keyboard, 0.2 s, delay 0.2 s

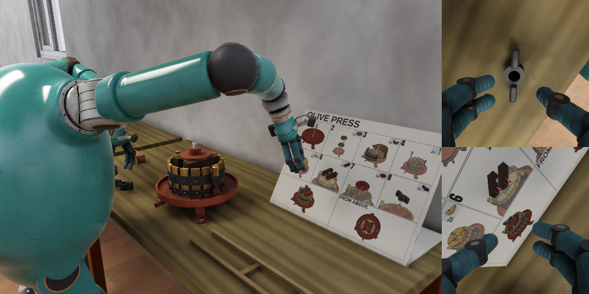R 210 364 1003, 38 91 15, -27 26 -93, 37, tips 0 -28 145, 12 26 147, -12 27 147. L -365 457 1253, 0 100 1, -48 1 -87, 44, tips 0 31 145, 12 -30 146, -12 -30 146. Base. Camera 1338, -1 30 95, 100 3 0

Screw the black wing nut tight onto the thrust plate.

L> f21
